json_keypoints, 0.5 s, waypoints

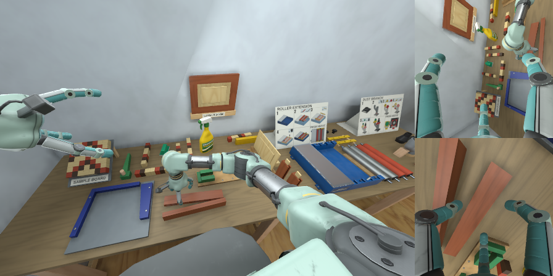R 484 -33 53, 0 0 -100, 97 -23 0, 86, tips 0 -52 147, 44 25 147, -44 26 147. L 454 139 517, 58 -53 -61, -81 -41 -42, 142, tips 0 82 147, 71 -41 147, -71 -41 147. Base. Head -21 40. Camera 106 -29 709, 71 -27 -64, -36 -93 0
{"right": {"points": [484.1, -32.6, 172.7, 431.9, -20.8, 52.9, 535.4, -45.2, 52.6], "thumb": [0.0, -51.6, 146.6], "index": [44.2, 25.3, 146.7], "middle": [-44.2, 25.5, 146.8]}, "left": {"points": [383.8, 202.5, 590.8, 388.1, 105.9, 482.9, 519.6, 171.9, 551.0], "thumb": [0.0, 82.0, 146.6], "index": [71.1, -41.0, 146.5], "middle": [-71.1, -41.0, 146.5]}, "base": [0.0, 0.0, 0.000], "head": [-0.366, 0.696]}

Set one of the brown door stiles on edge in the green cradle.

{"right": {"points": [483.1, -33.7, 135.6, 431.0, -20.9, 15.7, 535.0, -45.5, 15.6], "thumb": [0.0, -51.8, 146.7], "index": [44.5, 25.6, 146.7], "middle": [-44.5, 25.7, 146.8]}, "left": {"points": [383.6, 202.4, 590.8, 388.1, 106.0, 482.9, 519.5, 171.8, 551.3]}, "base": [0.1, 0.1, 0.000]}
